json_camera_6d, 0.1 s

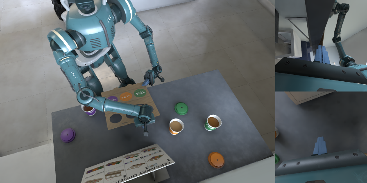R 36 206 1078, -1 49 87, -96 24 -14, 0. L 42 -44 1270, -52 59 -61, -11 -76 -64, 1. Base. Camera 1080, 0 -50 -87
{"right": {"position": [0.036, 0.206, 1.078], "rotation": [0.279, 0.839, -0.467, -0.960, 0.239, -0.144], "gripper": 0.000}, "left": {"position": [0.042, -0.044, 1.270], "rotation": [0.846, 0.270, -0.459, -0.107, -0.759, -0.643], "gripper": 0.001}, "base": [0.000, 0.000, 0.000]}

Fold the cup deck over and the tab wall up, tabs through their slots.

{"right": {"position": [0.034, 0.200, 1.082], "rotation": [0.279, 0.839, -0.466, -0.960, 0.239, -0.145], "gripper": 0.000}, "left": {"position": [0.042, -0.045, 1.268], "rotation": [0.857, 0.362, -0.366, -0.056, -0.641, -0.766], "gripper": 0.000}, "base": [0.000, 0.000, 0.000]}
